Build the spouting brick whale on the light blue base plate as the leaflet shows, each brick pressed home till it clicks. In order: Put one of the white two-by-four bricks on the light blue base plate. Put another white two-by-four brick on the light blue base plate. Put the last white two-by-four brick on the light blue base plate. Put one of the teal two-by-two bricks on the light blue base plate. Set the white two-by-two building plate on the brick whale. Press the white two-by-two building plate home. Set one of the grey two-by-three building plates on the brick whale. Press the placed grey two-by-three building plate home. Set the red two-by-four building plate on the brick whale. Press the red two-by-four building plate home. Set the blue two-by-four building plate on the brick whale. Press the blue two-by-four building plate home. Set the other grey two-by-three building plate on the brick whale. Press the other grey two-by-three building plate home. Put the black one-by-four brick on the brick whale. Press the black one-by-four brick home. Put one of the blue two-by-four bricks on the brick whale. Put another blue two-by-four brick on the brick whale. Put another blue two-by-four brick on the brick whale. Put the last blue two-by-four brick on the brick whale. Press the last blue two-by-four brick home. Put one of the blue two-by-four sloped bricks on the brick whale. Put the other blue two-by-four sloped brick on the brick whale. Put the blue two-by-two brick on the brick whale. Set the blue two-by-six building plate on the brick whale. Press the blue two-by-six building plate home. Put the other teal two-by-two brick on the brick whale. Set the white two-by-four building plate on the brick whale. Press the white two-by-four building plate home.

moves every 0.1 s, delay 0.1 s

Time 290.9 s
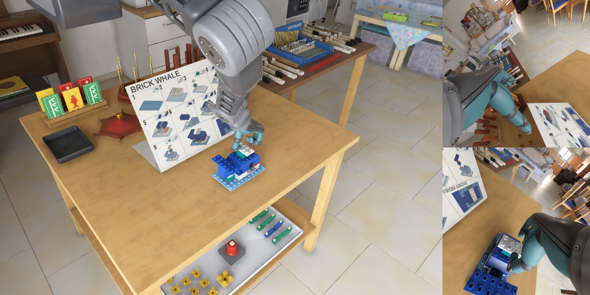C538 R523656456493600500576505565025t516519607i516574607m506543574r490540565e508540379 L501589543499600501425500434096t515512623i521394624m504394625r487393622e418548592

hold
R500500500500500499500t501512500i501489501
R499500500500499498500
R498500501500499497500i501489500
R499500501500499497500t501505500
R499500500500499497500t500500499i500499499
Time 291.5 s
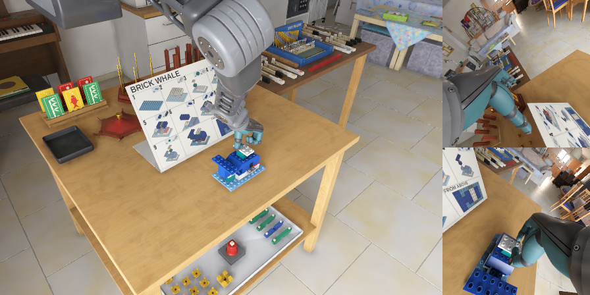C538 R522656456496600500575503566007t517531607i518563608m506543574r490540566e508540379 L501589543499600501425500434096t515512623i521394624m504394625r487393622e418548592

R499500500500499497500t500498498i501494497m500500499r500500499
R498500500500499498500t500498500i500499500m500501500r500500501
R499500501500499498500t500501500i500499500r500500501
R500502500t501509497i501494497m500500498r500500498
R500505500t500503500i500501501m500500501r500500499
